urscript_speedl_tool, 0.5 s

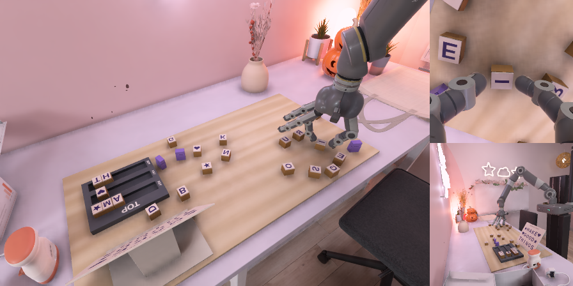R 307 461 522, -3 100 2, -86 -4 52, 33, tips 0 -30 175, 30 122 160, 0 27 179, -30 125 156. Base. Camera 510, -3 66 75, 100 5 0

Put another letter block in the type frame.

speedl(in_tool([0.000, -0.001, 0.016, 0.00, 0.00, 0.00]), a=5)
rq_move(203)
set_thumb([0.000, 0.003, 0.000])
set_index([0.000, 0.000, 0.000])
set_middle([0.000, -0.005, -0.001])
set_ring([0.000, 0.000, 0.000])
set_base([0.000, 0.000, 0.000])
